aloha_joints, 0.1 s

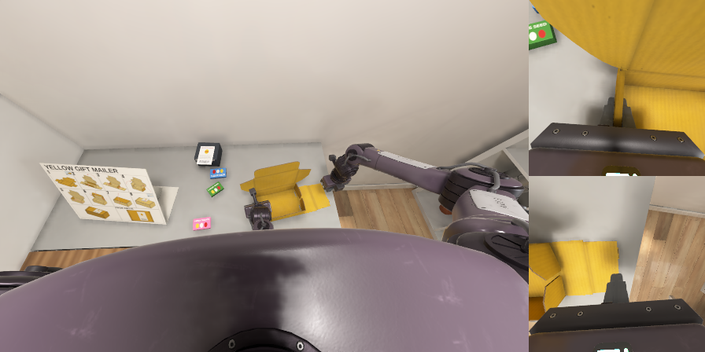R joints 45 51 -82 73 -55 -18 94, 428 -337 66, -1 0 -100, 18 -98 0, 0. L joints -9 -7 -40 70 42 -34 12, 393 15 21, 52 9 -85, 17 -99 0, 9. Torso joints 911. Base. Camera 114 -7 843, 46 -3 -88, -7 -100 0
[-0.165, -0.128, -0.696, 1.216, 0.740, -0.593, 0.206, 0.08, 0.787, 0.885, -1.423, 1.276, -0.968, -0.308, 1.643, 0.00, 0.911, 0.000, 0.000, 0.000]

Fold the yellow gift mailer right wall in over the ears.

[-0.154, -0.133, -0.693, 1.167, 0.725, -0.548, 0.235, 0.06, 0.769, 0.861, -1.428, 1.169, -0.920, -0.265, 1.583, 0.00, 0.910, 0.000, 0.000, 0.000]
